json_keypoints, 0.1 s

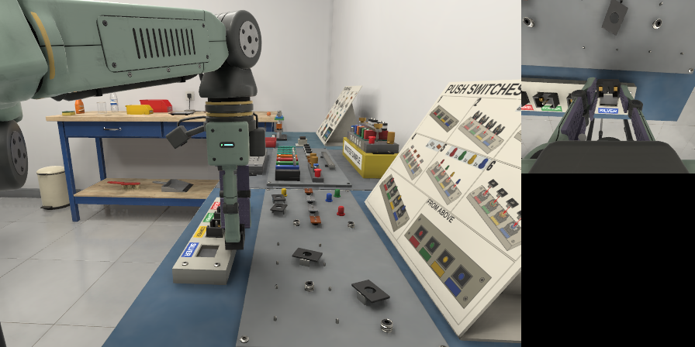R 592 -102 58, 1 -1 -100, -22 -98 0, 37. Base. Camera 541 -551 246, 19 95 -25, 98 -20 0
{"arm": {"points": [590.4, -101.4, 177.6, 598.4, -74.5, 57.5, 586.0, -129.9, 57.7]}, "base": [0.0, 0.0, 0.000]}

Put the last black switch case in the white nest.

{"arm": {"points": [557.4, -96.1, 174.6, 562.6, -75.4, 54.5, 551.1, -117.9, 54.7]}, "base": [-0.1, -0.2, 0.000]}
